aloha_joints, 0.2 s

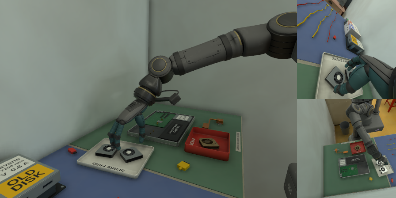R joints 53 57 64 90 -22 42 -55, 551 20 44, 0 0 -100, 53 85 0, 57, tips 13 4 105, 18 74 105, 3 74 105. Torso joints 439. Base. Camera 313 401 284, 42 -87 -26, -90 -44 2
[0.927, 0.989, 1.122, 1.569, -0.384, 0.736, -0.958, 0.71, 0.013, 0.004, 0.105, 0.018, 0.074, 0.105, 0.003, 0.074, 0.105, 0.439, 0.000, 0.000, 0.000]

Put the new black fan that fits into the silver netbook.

[0.923, 1.000, 1.099, 1.590, -0.393, 0.693, -0.950, 0.71, 0.013, 0.004, 0.105, 0.018, 0.075, 0.105, 0.003, 0.074, 0.105, 0.439, 0.000, 0.000, 0.000]
